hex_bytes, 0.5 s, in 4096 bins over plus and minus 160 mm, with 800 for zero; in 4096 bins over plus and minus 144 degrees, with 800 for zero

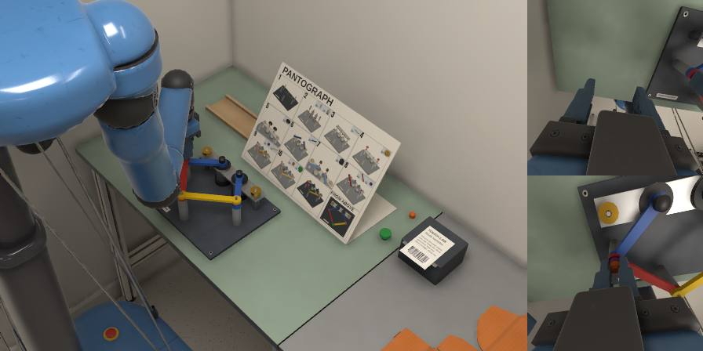R -203 1251 1309, 0 100 0, 67 0 -74, 15. L -330 1203 1411, 0 100 0, 67 0 -74, 60. Base. Camera 2146, 0 72 70, 100 0 0

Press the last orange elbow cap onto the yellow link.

7FD8047FF800800800B3A8008008008008008005CC800800800
